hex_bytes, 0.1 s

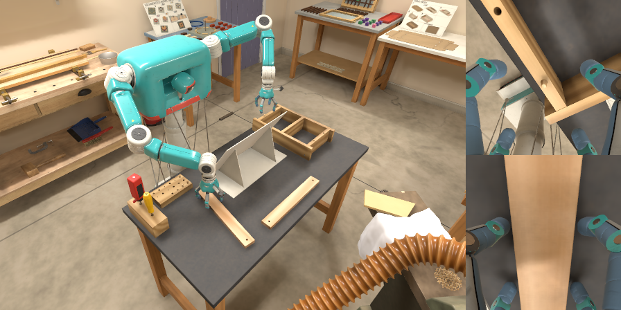R -97 1016 887, 0 100 0, -99 0 15, 86, tips 0 -49 124, 50 0 123, 0 50 123, -49 0 123. L 195 892 1476, 1 100 1, 87 0 -50, 92, tips 0 53 123, 52 0 123, 0 -52 123, -52 0 123. Base. Camera 1033, 0 65 76, 100 -1 0

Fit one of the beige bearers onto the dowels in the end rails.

7FE7F880A8008008005E38008008007D88008008007E9800828800800800800800800800800463800800800800800800800800800800800800800800800
